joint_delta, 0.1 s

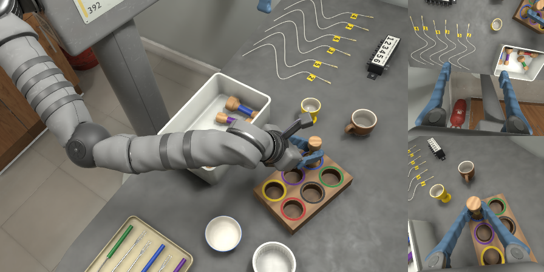R joints 56 9 -53 66 -129 73 -57, 658 106 84, 19 68 -71, 97 -26 0, 16. L joints 106 63 -84 122 -119 129 -155, 404 280 308, 0 0 -100, 15 -99 0, 124. Camera 898 -313 860, -49 29 -82, 67 73 -14

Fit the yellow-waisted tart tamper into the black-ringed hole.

R504501505508494511504484
